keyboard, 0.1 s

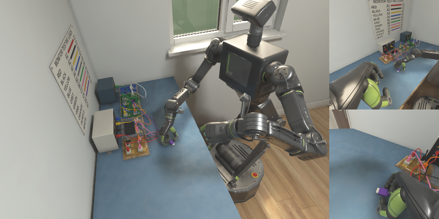R -35 901 756, 30 86 -40, -80 1 -60, 15, tips 18 26 106, 17 68 108, 6 43 74, -10 40 66, -22 39 59. L 147 610 552, 6 87 49, 99 0 -14, 15, tips 17 -26 106, 17 -68 108, 7 -44 74, -10 -40 66, -22 -39 60. Base. Camera 898, -6 65 76, 100 9 0

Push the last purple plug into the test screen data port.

R> f2
